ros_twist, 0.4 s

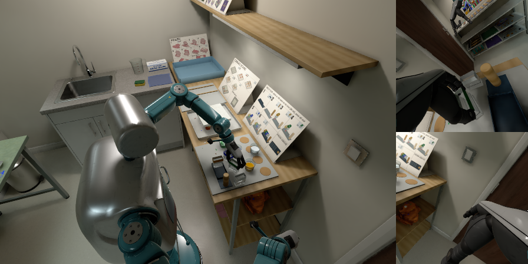R 495 -292 1027, -1 28 -96, 100 2 0, 71, tips 15 -12 123, 16 105 124, 6 43 74. L 499 122 987, 0 0 -100, -47 88 0, 50, tips 15 -14 125, 22 -78 125, 4 -79 125. Base. Camera 183 -503 1832, 16 73 -66, 96 -26 -6

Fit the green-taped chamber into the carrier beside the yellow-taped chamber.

right_twist: {linear: {x: 0.000, y: 0.000, z: 0.000}, angular: {x: 0.00, y: 0.00, z: 0.00}}
right_gripper: {position: 0.071}
right_thumb: {thumb_x: 0.000, thumb_y: 0.000, thumb_z: 0.000}
right_index: {index_x: 0.000, index_y: 0.000, index_z: 0.000}
right_middle: {middle_x: 0.000, middle_y: 0.000, middle_z: 0.000}
left_twist: {linear: {x: -0.015, y: 0.008, z: 0.136}, angular: {x: 0.00, y: -0.01, z: 0.24}}
left_gripper: {position: 0.035}
left_thumb: {thumb_x: 0.000, thumb_y: 0.000, thumb_z: 0.000}
left_index: {index_x: 0.000, index_y: 0.000, index_z: 0.000}
left_middle: {middle_x: 0.000, middle_y: 0.000, middle_z: 0.000}
cmd_vel: {linear: {x: 0.000, y: 0.000}, angular: {z: 0.000}}
